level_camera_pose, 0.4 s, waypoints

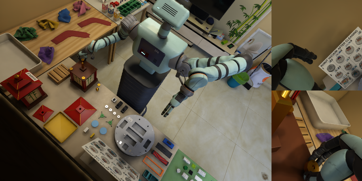R -209 1126 902, -1 100 -1, -100 0 7, 17, tips 13 23 104, 20 52 105, 5 54 104. L 320 680 322, -1 100 0, 60 1 80, 81, tips 13 10 103, 18 -89 104, 3 -90 105. Base. Camera 1320, 19 85 50, 98 -22 0
R448781475499600499400500507017t500500500i500500500m500500500 L580670331499600500560501580081t500500500i500500500m500500500 B500500500

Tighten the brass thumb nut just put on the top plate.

R448782476500600500400500505016t500499500i499500500m500500499 L580670331500600500561500579081
